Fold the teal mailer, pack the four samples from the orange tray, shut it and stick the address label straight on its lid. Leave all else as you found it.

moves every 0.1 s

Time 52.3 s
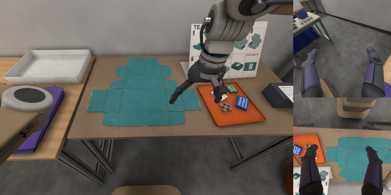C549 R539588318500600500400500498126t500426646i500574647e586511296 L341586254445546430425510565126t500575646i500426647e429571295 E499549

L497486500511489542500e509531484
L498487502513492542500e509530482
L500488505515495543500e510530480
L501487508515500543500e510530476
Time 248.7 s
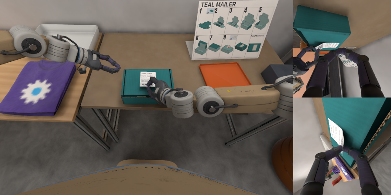C557 R503625341458556572500579438000t500495645i500506645e591572291 L467613359566567534462490592000t500505645i500495646e388550292 E501557

hold
R501499499500499500500 L513500500
L526503502500499500500
R502499499500498500500 L536505504
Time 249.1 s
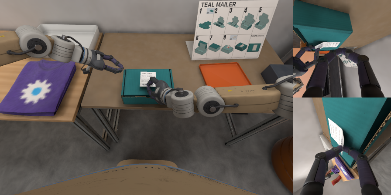C557 R503625341458556571500579438000t500495645i500506645e592572291 L472614360566567535462490592000t500505645i500495646e391551294 E501557

L540505504
L540504505500499500500
R501498499501499501500 L539505504
L531508503
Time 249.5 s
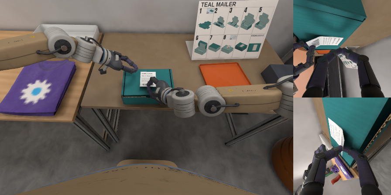C557 R503625341457556571501579438000t500495645i500506645e592571291 L487616362566567535461490592000t500505645i500495646e404554300 E501557

R501499499500500500500 L525511501501499500500
R500499499 L514513500
L504512500
L500507499
